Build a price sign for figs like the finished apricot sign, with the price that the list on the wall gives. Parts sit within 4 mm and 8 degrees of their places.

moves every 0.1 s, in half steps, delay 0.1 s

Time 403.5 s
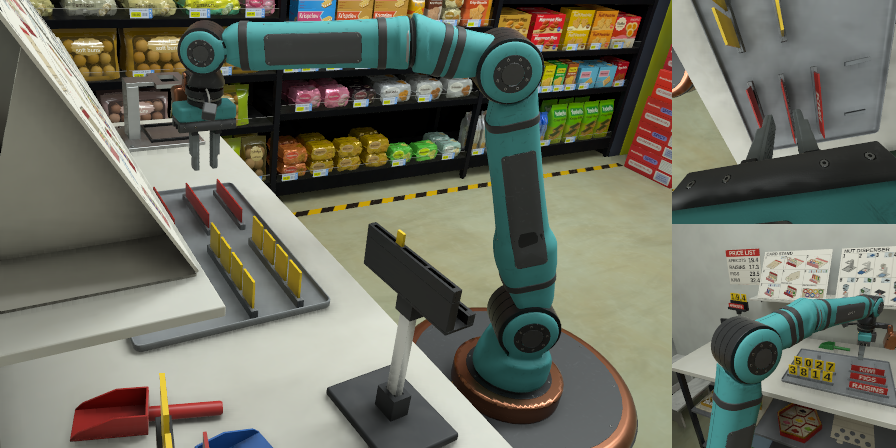C529 R447644544501600499413500451026

R481538535
R494516518
hold
hold
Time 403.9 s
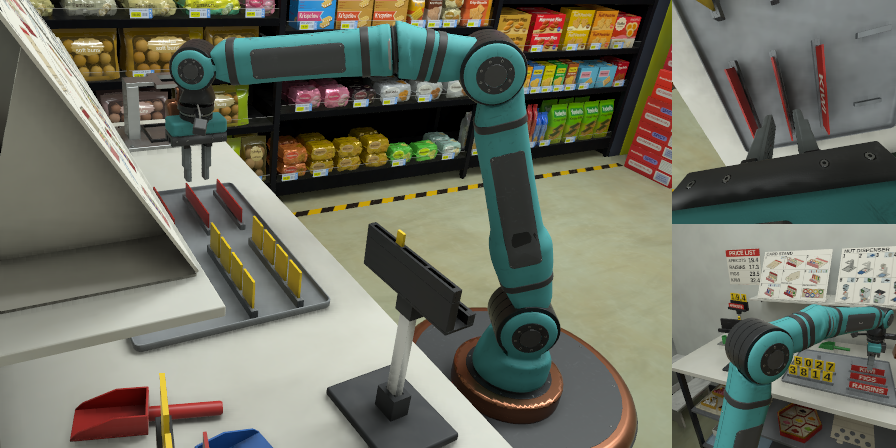C529 R443651550500600500413500451026

hold
hold
hold
R503496497
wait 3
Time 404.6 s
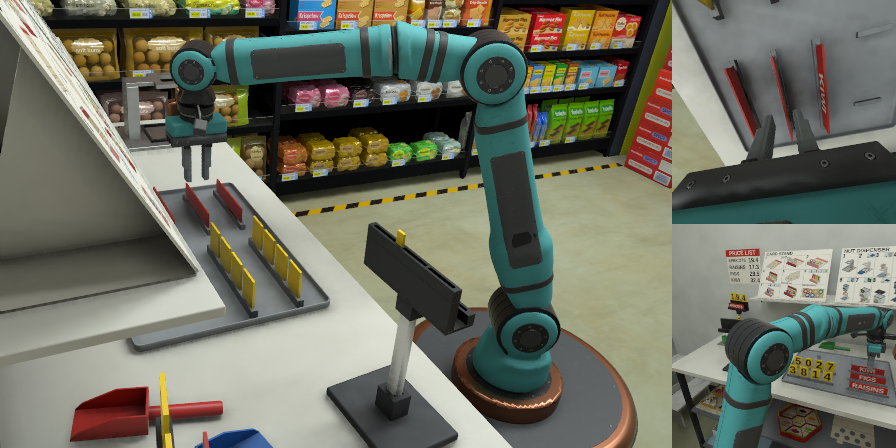C529 R443651550500600500413500451026

hold
R502516500500500500497
R504536499
R504560499
R504568501
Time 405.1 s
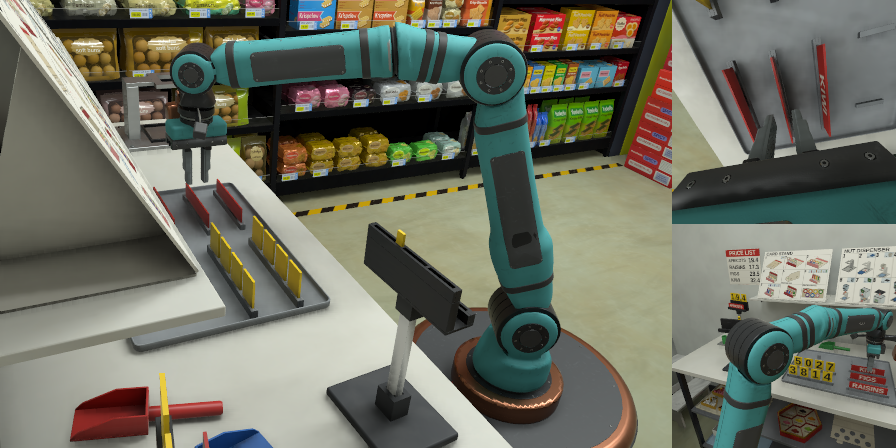C529 R443655549500600500413500451023

R504560501
R502544502
R502522500
hold
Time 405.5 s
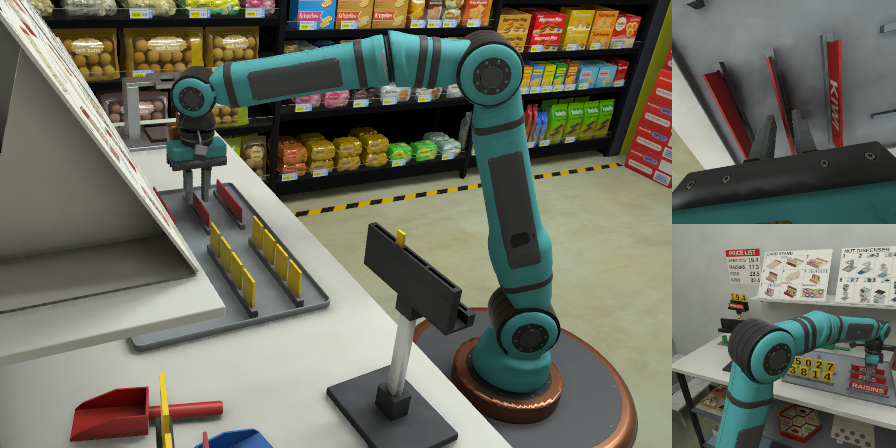C529 R444665550500600500413500451023

hold
R504498499500500500478
hold
hold
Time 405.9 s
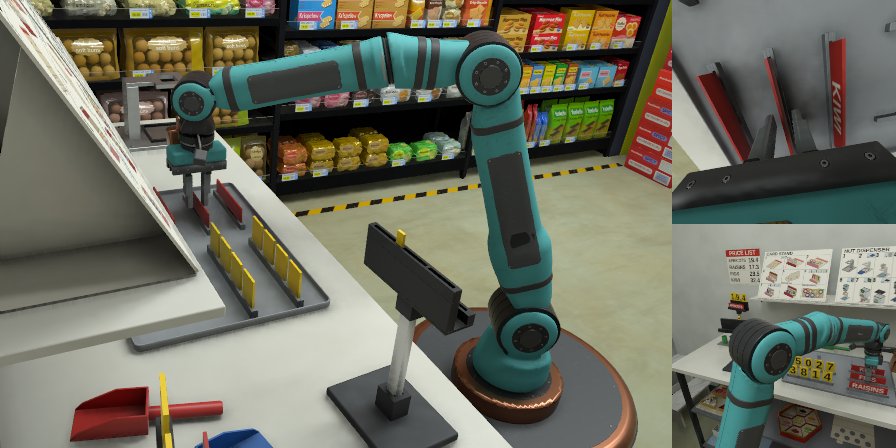C529 R444666549500600500413500451008

hold
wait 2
R502474502
R502446502
R505410497
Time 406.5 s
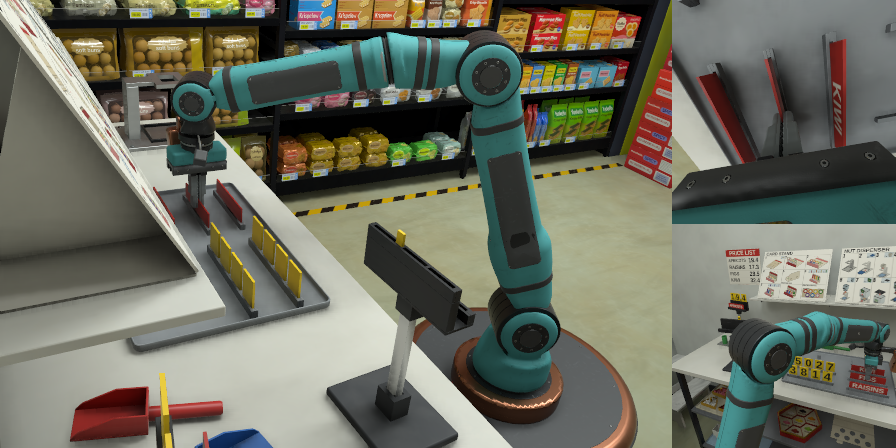C529 R444665549501600500413500451002

R512386491
R527378475
R544382459
R562402441500498500500
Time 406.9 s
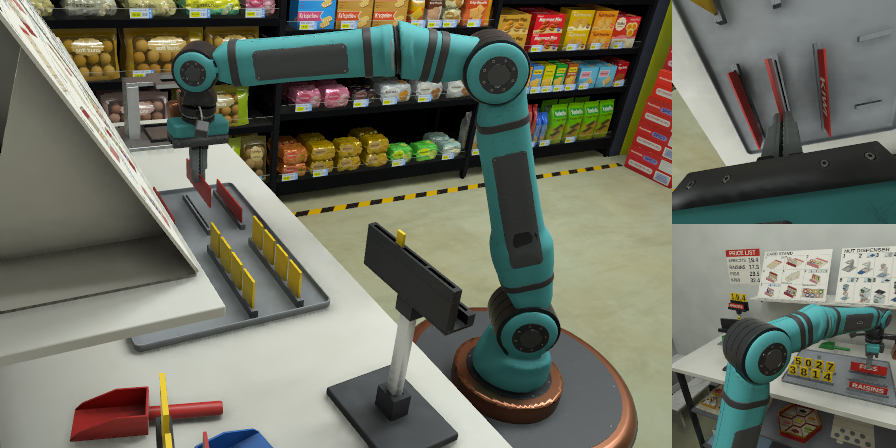C529 R446646547500600500413500451002

R576422427
R586442417498498500500
R592454411
R594462409
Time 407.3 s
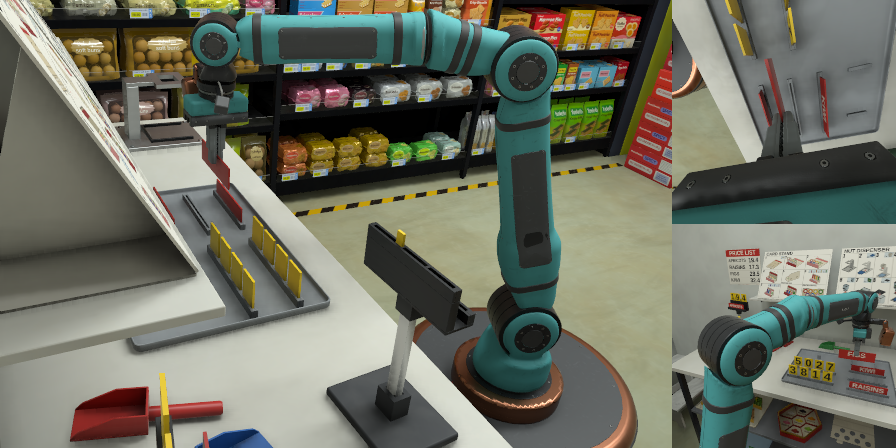C529 R459634534500600500413500450002

R594464409500498500500
R594464409
R594464409
R594464409
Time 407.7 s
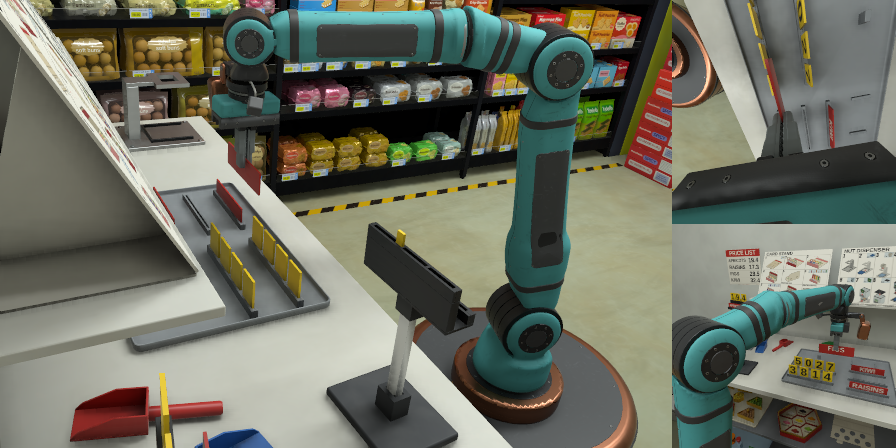C529 R473628520500600500414500450002

R594464409498498498500
R594464409
R594464409
R596464408
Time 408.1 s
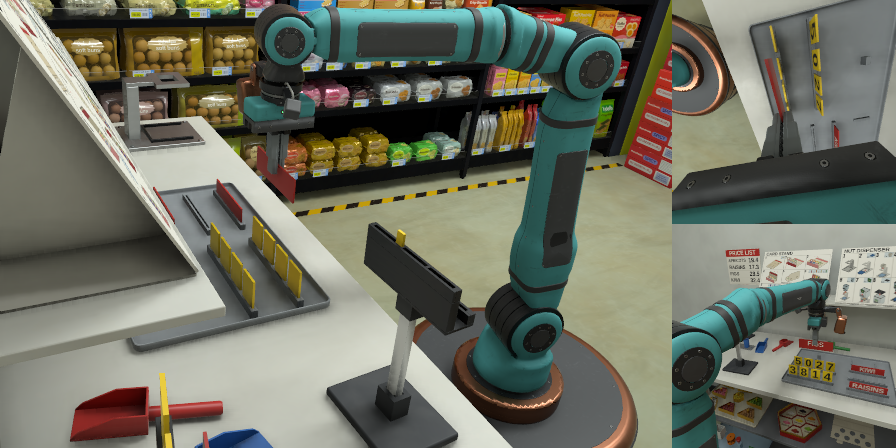C529 R490622502500600500414500449002

R594464409
R594464409500498500500
R594464409
R596464408
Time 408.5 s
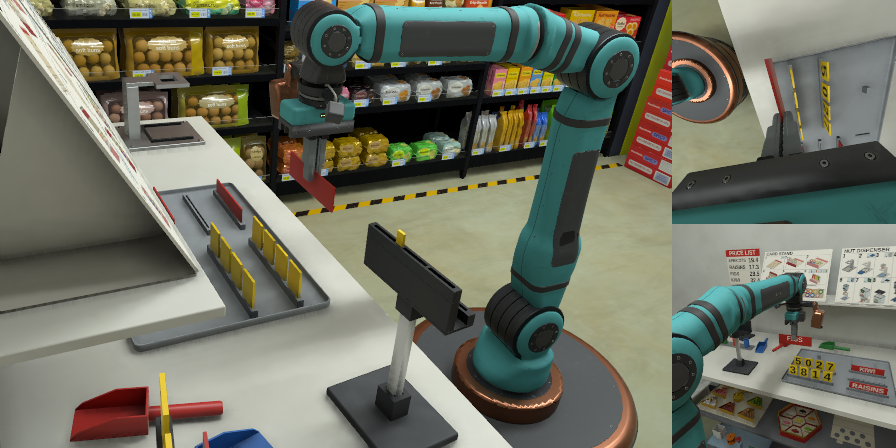C529 R506616487500600500414500448002

R594464407
R592464407498498498500
R589464406
R586462402
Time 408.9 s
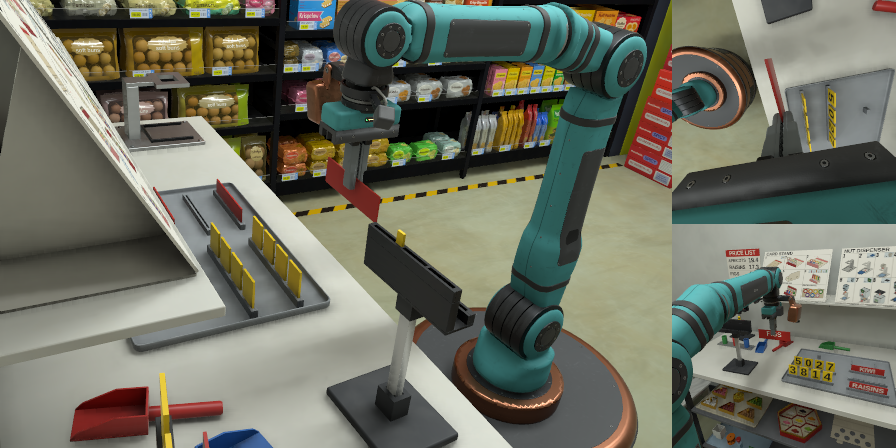C529 R520611473500600500415500448002

R583460399
R579460396
R572458393500498500500
R565456391
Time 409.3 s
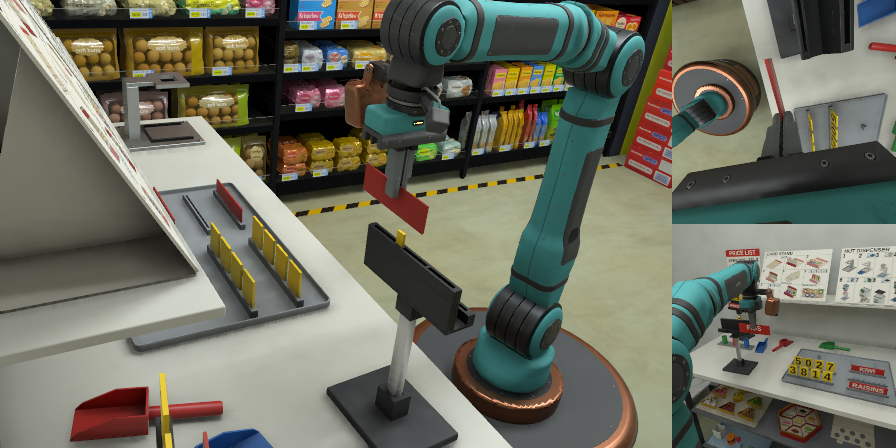C529 R535605455500600500415500447002

R558454386
R549458384498498498500
R535468385
R509506404
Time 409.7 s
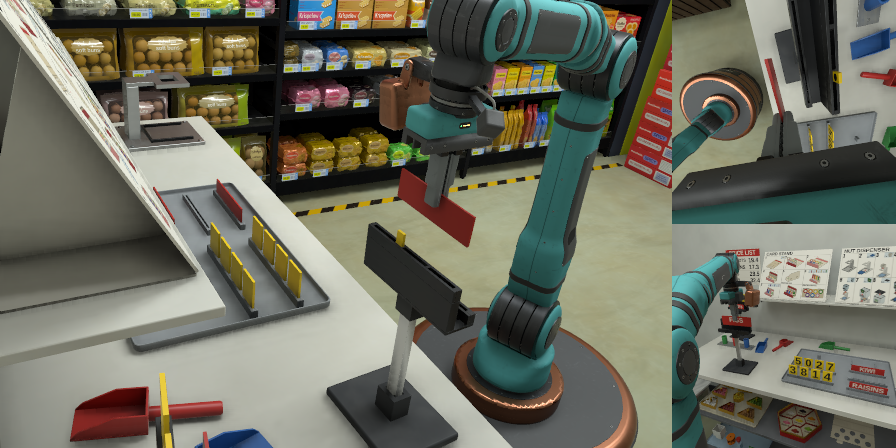C529 R545597436499600500416500447002

R483546428
R472562457
R475554479
R486530493
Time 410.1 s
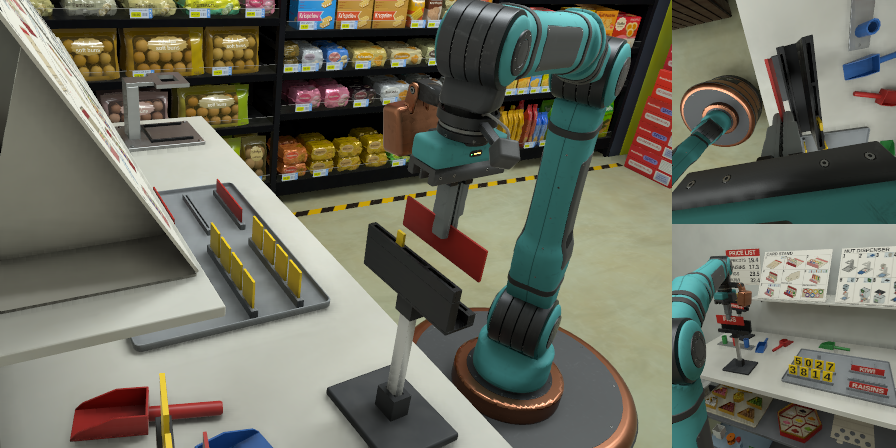C529 R544604421500600500416500446002

hold
R498502500
hold
hold
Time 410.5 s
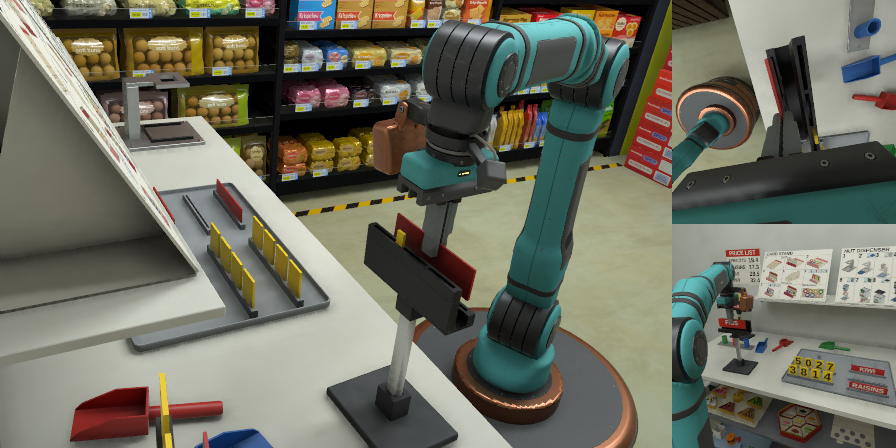C529 R543606421500600499416500446002

hold
hold
R501498504
hold
hold
R500498502
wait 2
R500500502
R502504500502498498500
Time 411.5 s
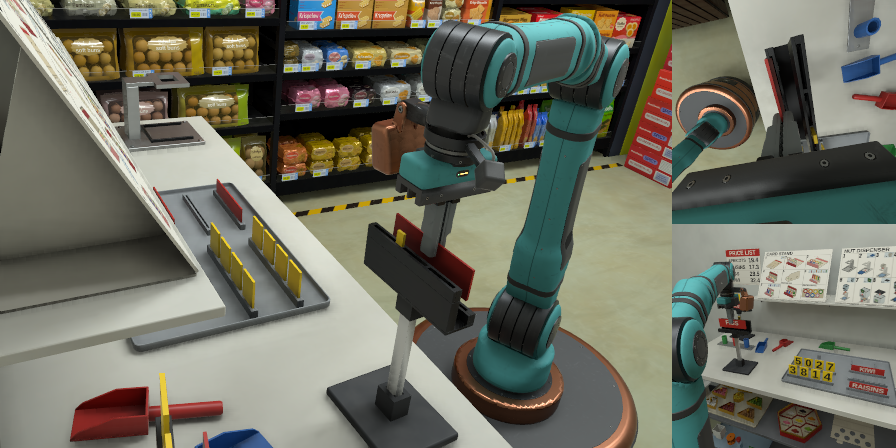C529 R542607421500600500416500446002

R502506500
R502508498
R502510500502500498500
R502510500
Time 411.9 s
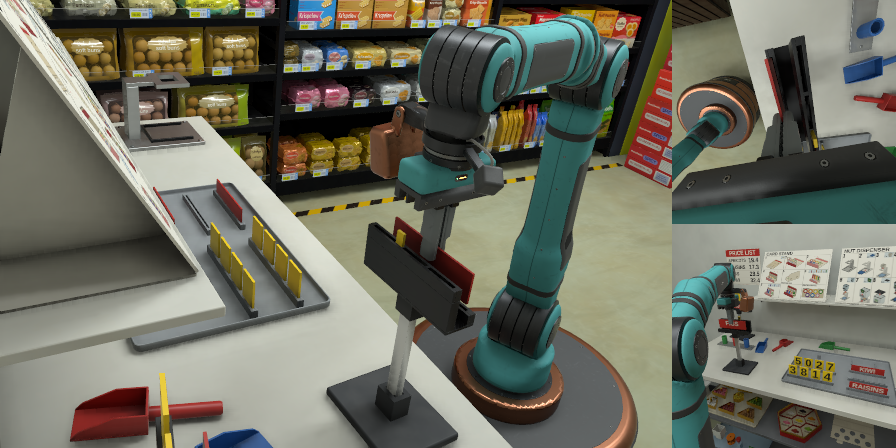C529 R542608421501600500416501445002

R500510502
R500510502
R503510503500500502500
R503510503498500502500
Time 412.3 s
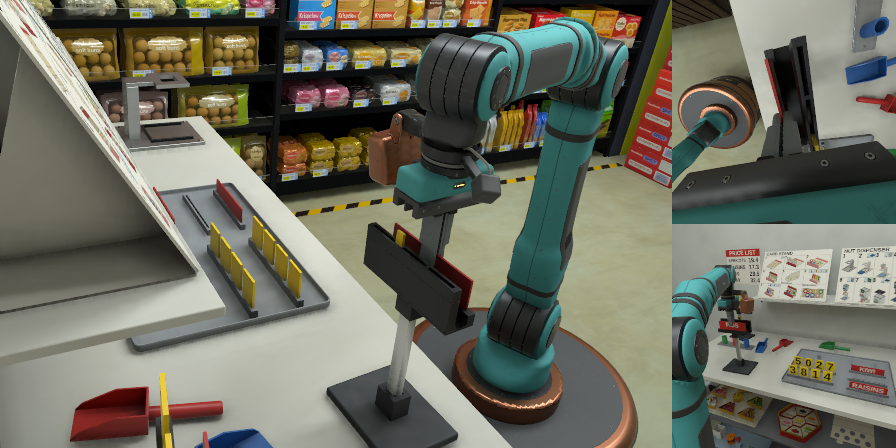C529 R542610420502600501416502445002

R503510503
R503510503498500502500
R502508502498500502500
hold
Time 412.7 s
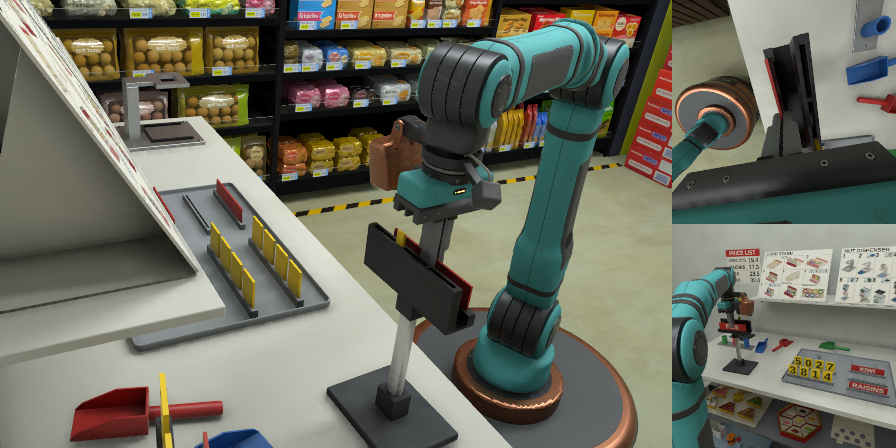C529 R543612421501600500416501445002

hold
hold
R500498502500500500511
hold
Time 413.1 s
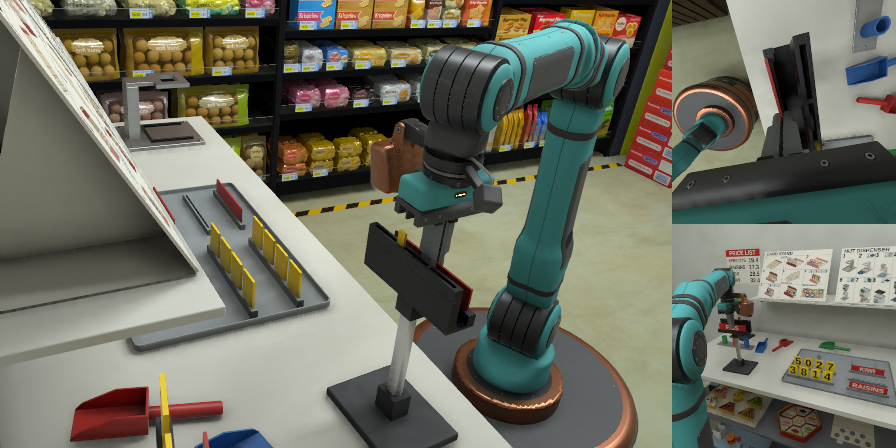C529 R543613421500600500416500445005

hold
hold
R500494502
R501474504
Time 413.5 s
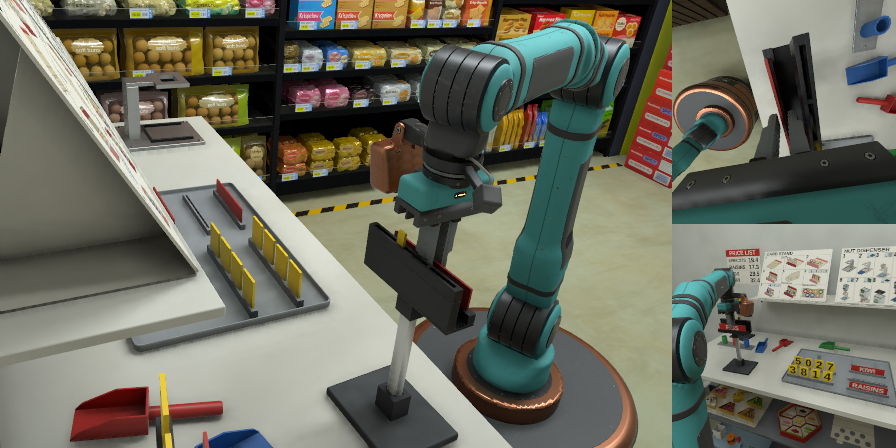C529 R543613421500600500416500445013

R500452510
R497434540
R490430574500502500500
R479446607
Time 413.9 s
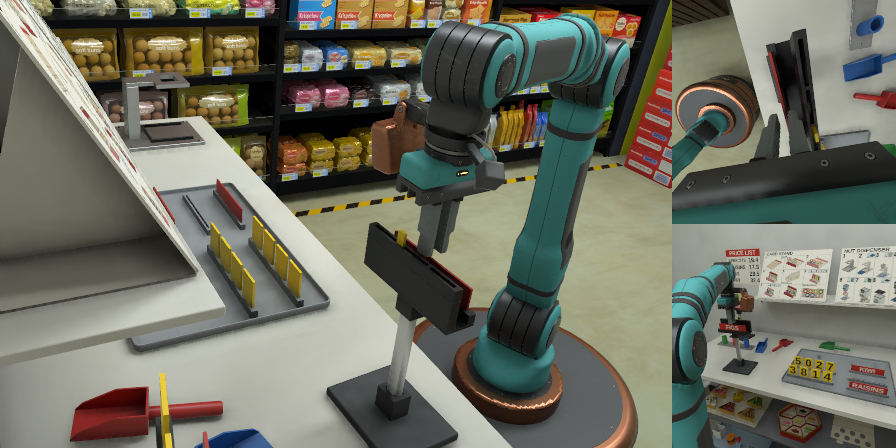C529 R542604426500600500416500446013

R469468626
R456492629500502500500
R443508626500504500513
R426522615
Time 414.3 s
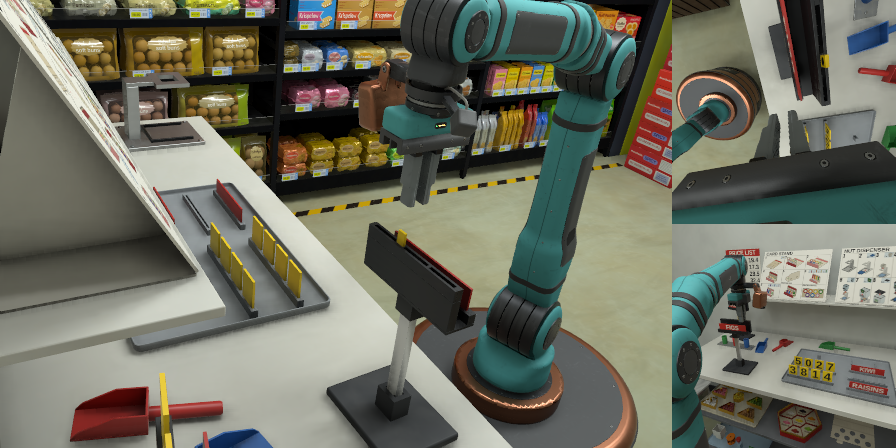C529 R535601447500600499415500447026

R413534606
R404546592502502502500
R399556579
R396566567500502502500
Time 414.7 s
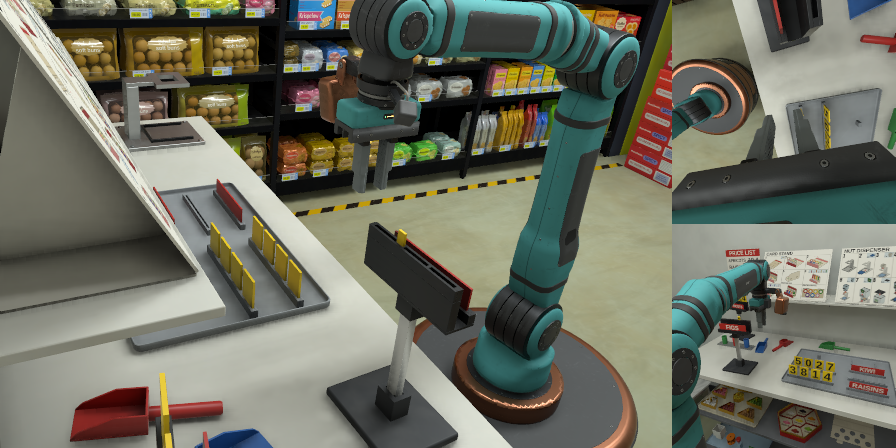C529 R522606462501600499415500448026

R394576557500502502500
R396584546500504502500
R399592535
R405600526
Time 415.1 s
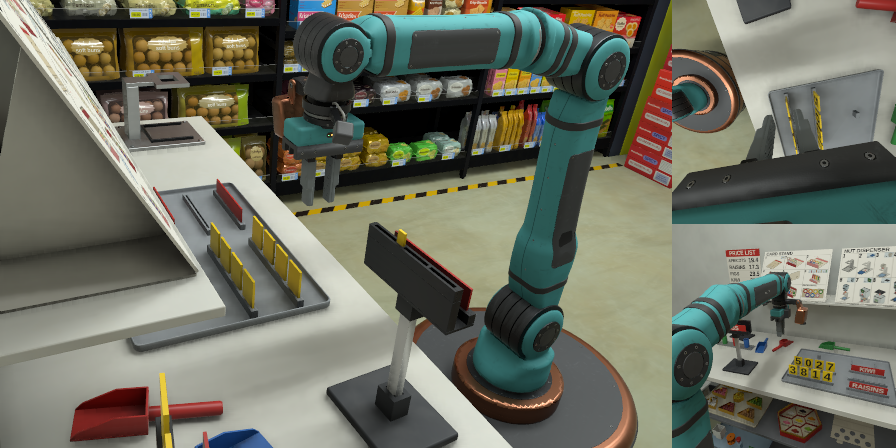C529 R502622472500600499414500449026

R409606517500502502500
R415608507
R424604501500502502500
R442586497
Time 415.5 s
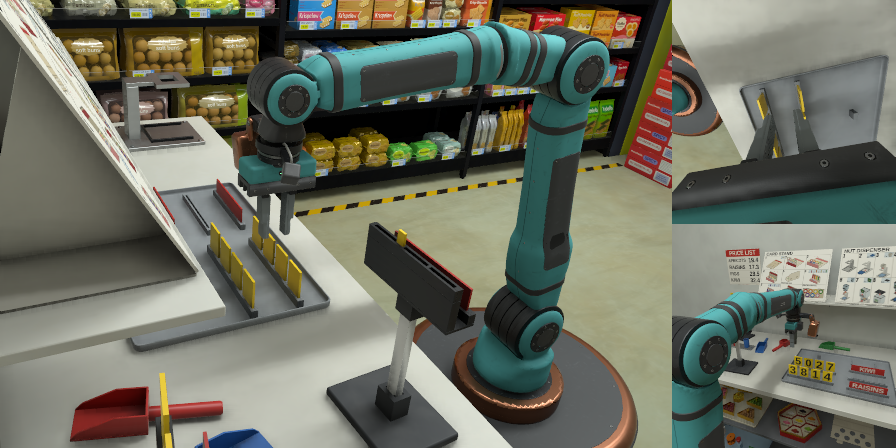C529 R486640474500600499413500450026

R460564497
R481534496500502500500
R493514497
hold
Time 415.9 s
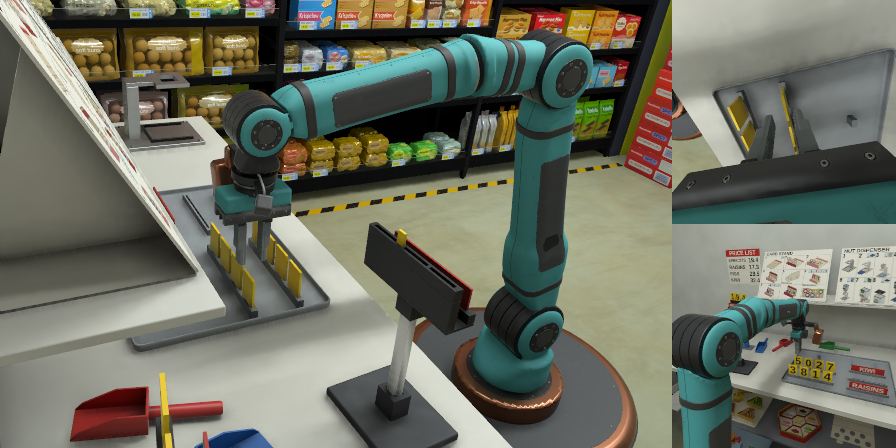C529 R481649473500600500413500451026

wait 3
R504496499
hold
hold
R504496499
hold
hold
R502512500500500502496
R502528498
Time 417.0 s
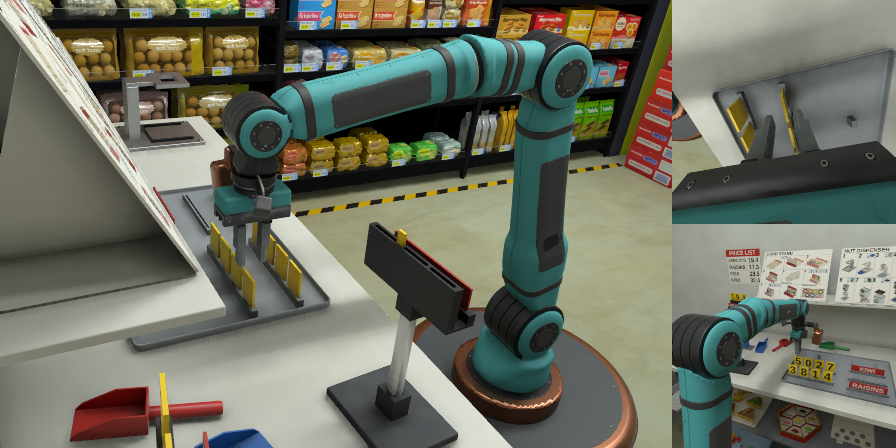C529 R481649473500600500413500451026

R502544498
R502550500
R502544500
R502532500
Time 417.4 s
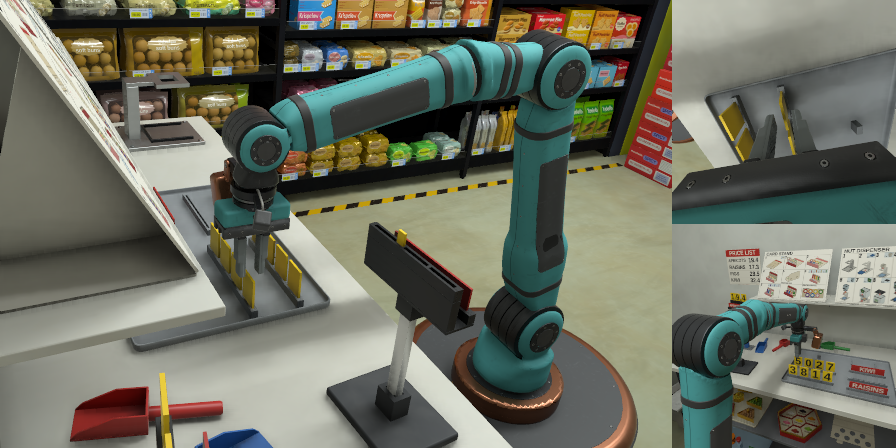C529 R481657473500600500413500451022

R502518500
hold
hold
R502496502500500500478
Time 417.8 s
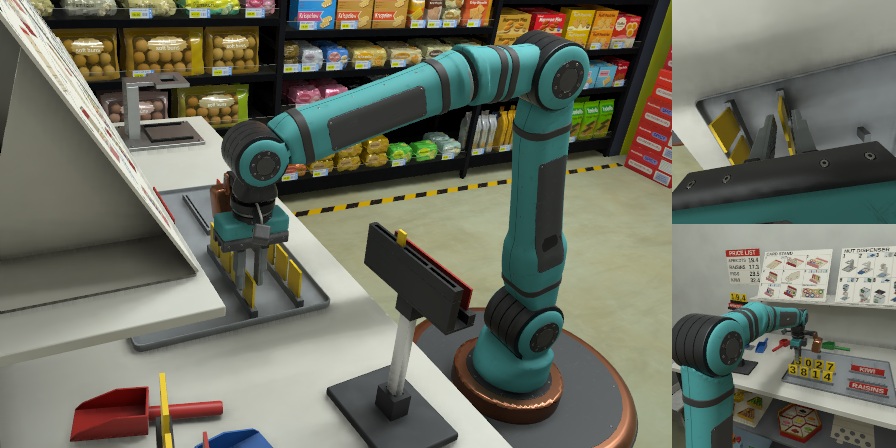C529 R481660473500600500413500451022

hold
hold
hold
hold
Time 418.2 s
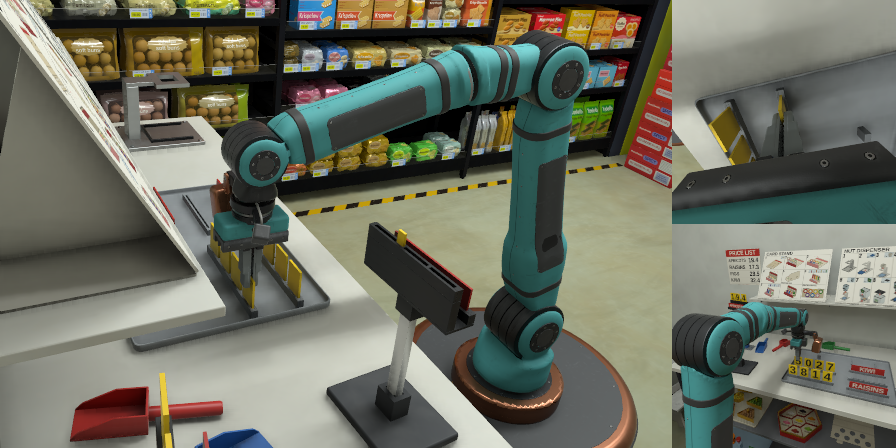C529 R481660473500600500413500451003

hold
R504476499
R504452499
R504424499
R504408501
R506392499
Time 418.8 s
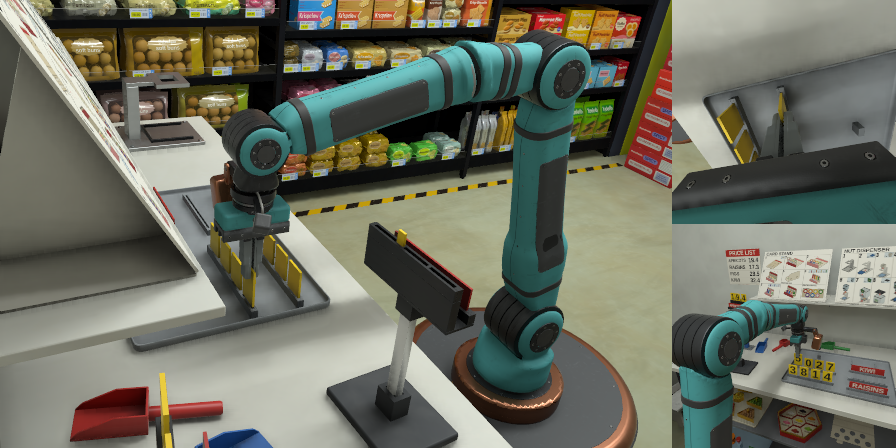C529 R481652473500600500413500451003

R511382495500498500500
R524378488
R539378481
R555386471500498500500
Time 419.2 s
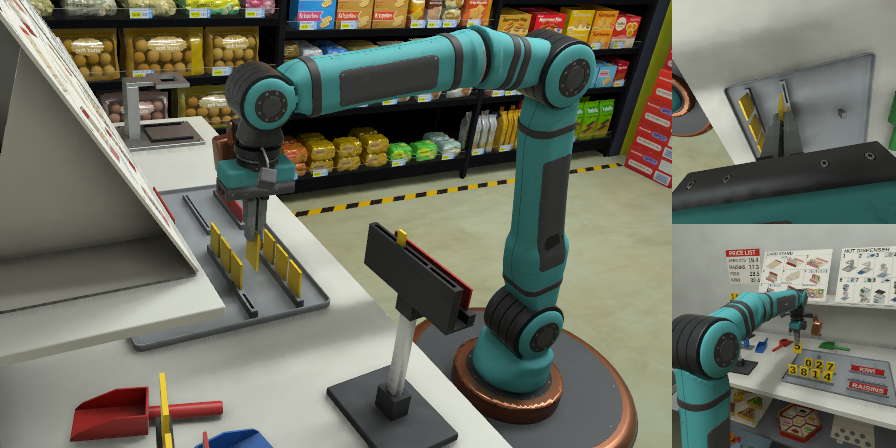C529 R482635472500600500413500451003

R570396464
R582406455500496500500
R590414453
R593420450500496498500
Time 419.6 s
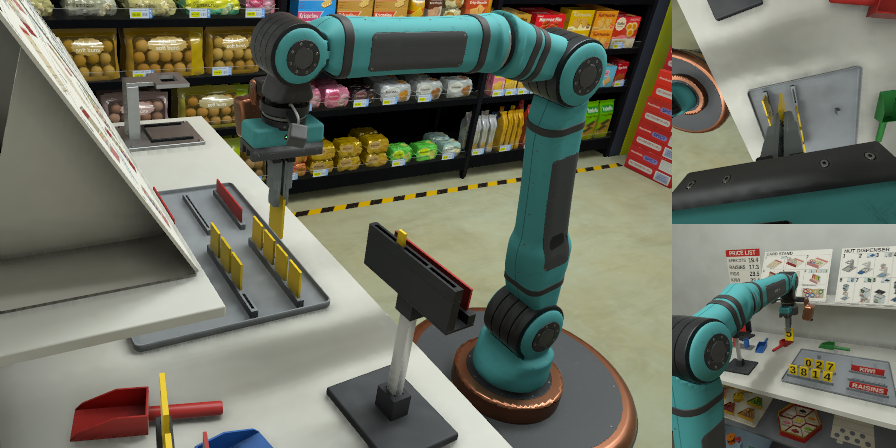C529 R495615465499600500414499449003

R593420448
R592422446
R592426444500498500500
R593430440500496500500
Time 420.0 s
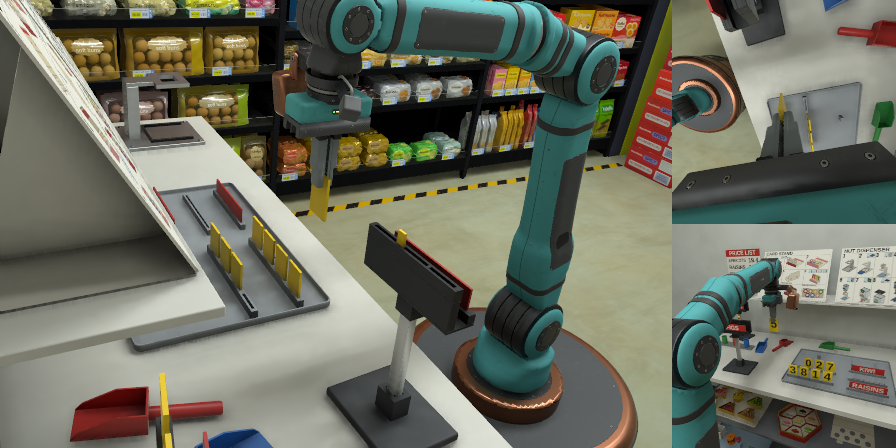C529 R510601456500600500414500448003

R592432434
R590438426
R582448418498498498500
R559470410
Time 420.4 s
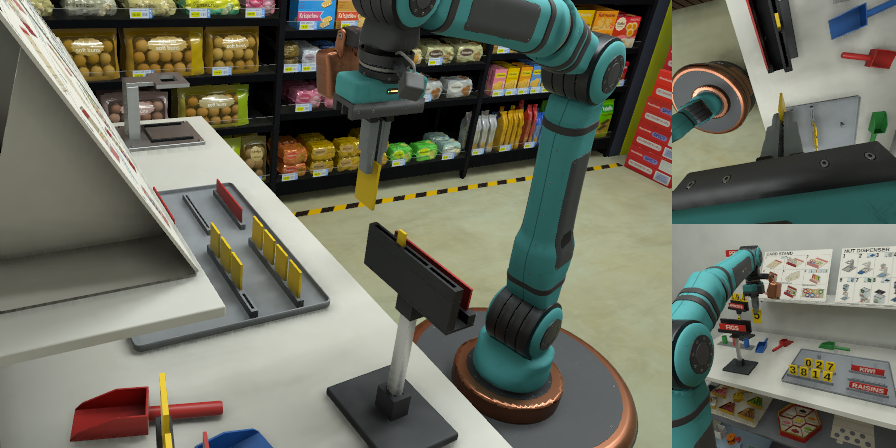C529 R526590444499600501415500447003

R533492412500498498500
R502508428
R483516453
R483510479
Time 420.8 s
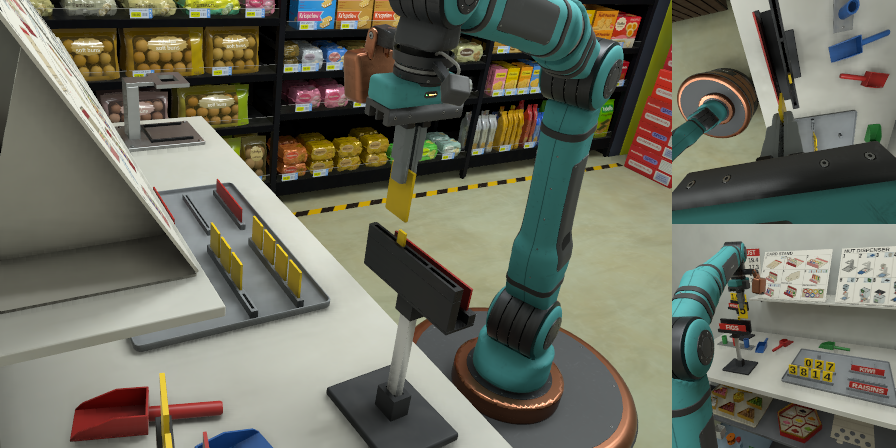C529 R531588431500600501416500446003

R490504494
hold
hold
hold
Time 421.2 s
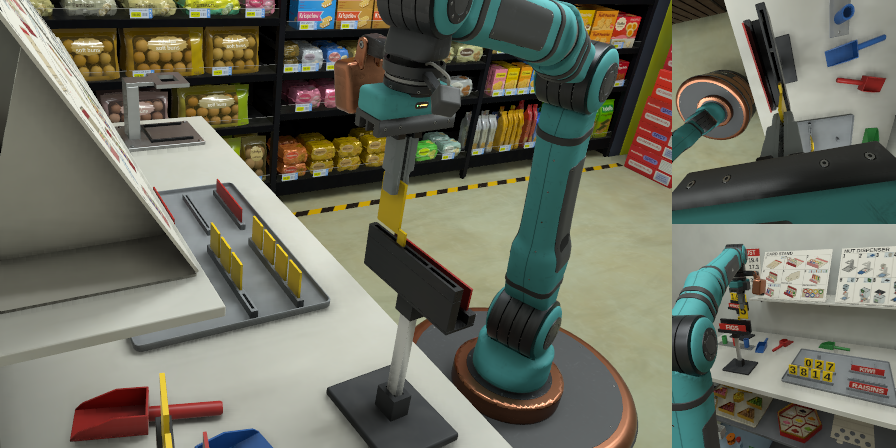C529 R529590428500600500416500446003

hold
hold
R501498504
hold
hold
R500498502
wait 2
R502500502
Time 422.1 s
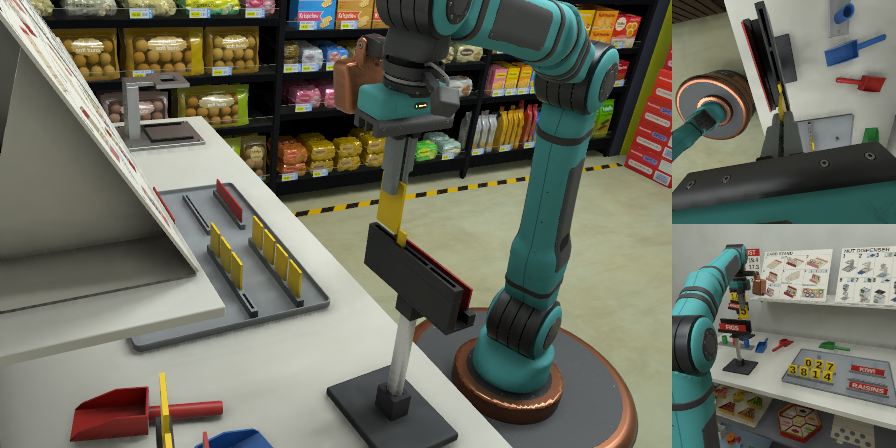C529 R529590428500600500416500446003

R502504502
R500506502498498500500
R500508502
R500510502
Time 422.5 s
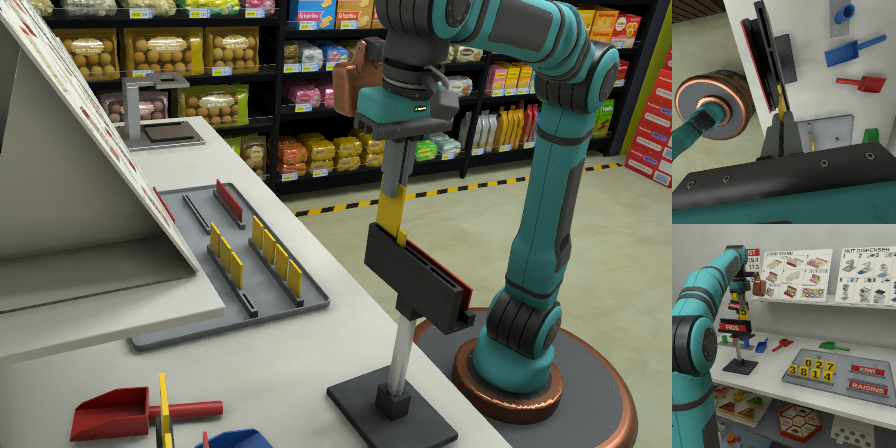C529 R528591428500600500416500445003

R502510502500500500500
R502510502
R502508502
R502510502
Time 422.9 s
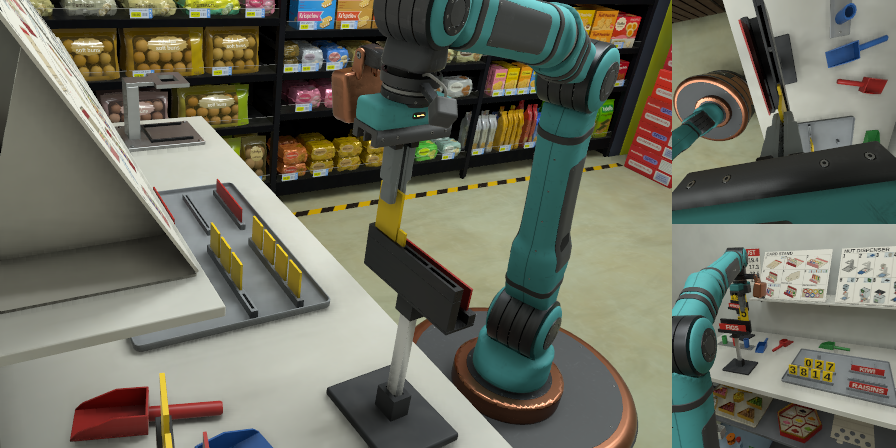C529 R529594428500600500416500445003

R500510502
R500510502
R502510502
R502506502
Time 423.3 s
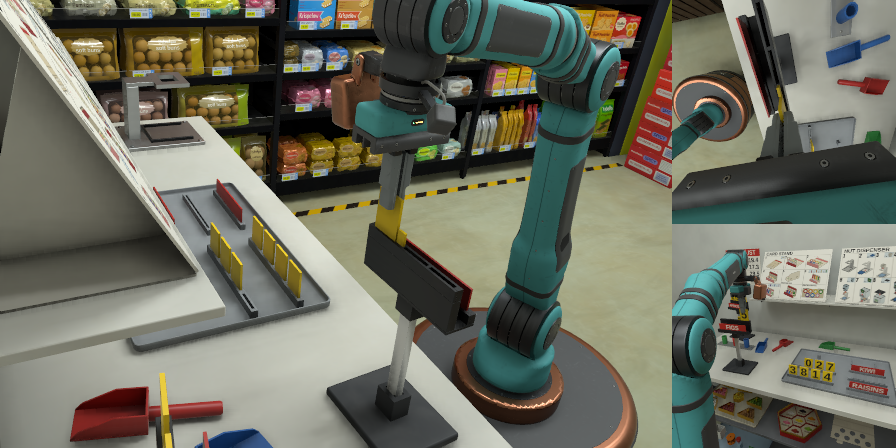C529 R528596428500600500416500445003

hold
hold
hold
R500498502500500500515
hold
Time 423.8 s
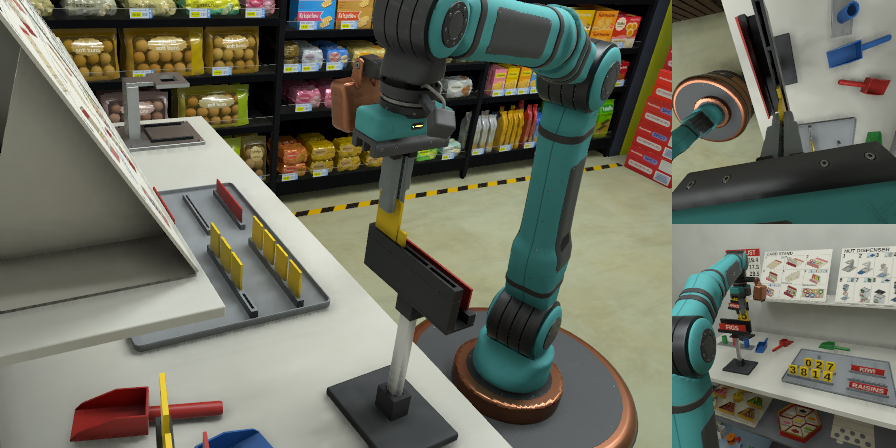C529 R529596428500600500416500445003

hold
R502498502
R503486503
R503466503
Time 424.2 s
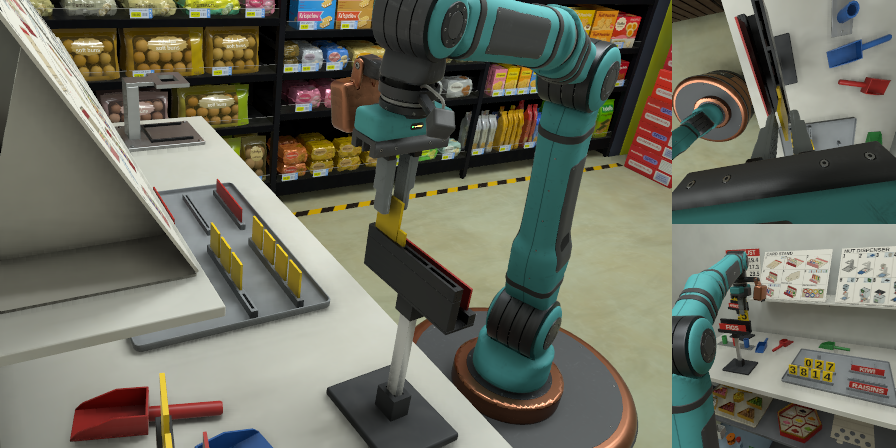C529 R529596428500600500416500445018

R501448520
R498442552500502500500
R491458586
R485486612
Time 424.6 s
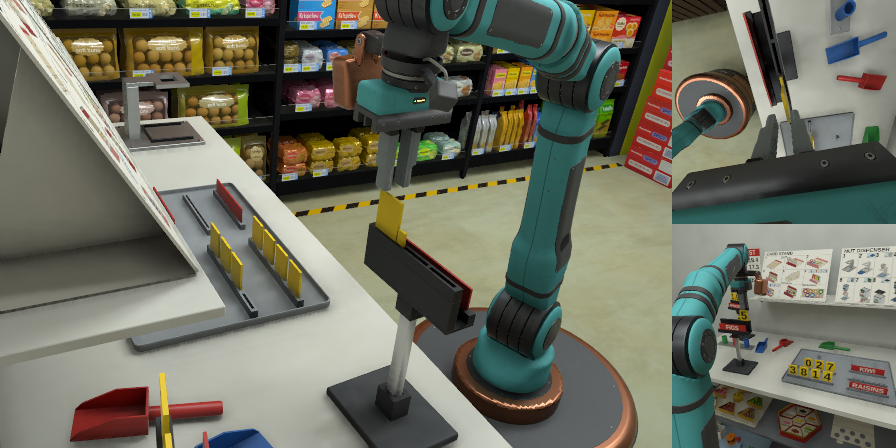C529 R528588435500600500416500446018

R476520618500502500500
R467544616
R461562609500504500508
R455574601
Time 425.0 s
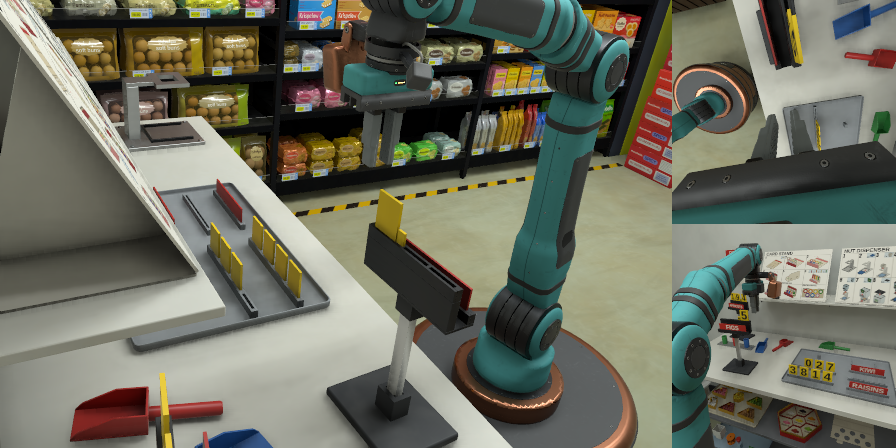C529 R524592452501600499415500447021

R451582591
R447590580502502502500
R445594574
R444598568502504502500
